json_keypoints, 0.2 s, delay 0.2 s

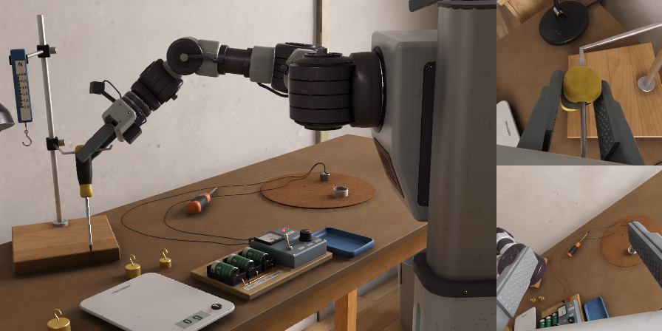R 472 -62 456, 67 66 -34, 56 -75 -35, 104. L 389 645 193, -37 70 -61, 89 8 -44, 32. Camera -985 356 573, 96 -3 -28, -4 -100 -2
{"right": {"points": [392.5, -141.8, 497.6, 437.6, -16.0, 478.0, 507.3, -108.8, 434.5]}, "left": {"points": [433.3, 561.3, 266.6, 412.6, 647.2, 181.3, 366.0, 643.0, 204.3]}}

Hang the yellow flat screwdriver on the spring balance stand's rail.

{"right": {"points": [392.3, -142.0, 497.7, 437.3, -16.2, 478.0, 507.1, -109.0, 434.5]}, "left": {"points": [433.5, 560.7, 266.5, 421.7, 647.4, 176.8, 357.2, 641.7, 208.9]}}
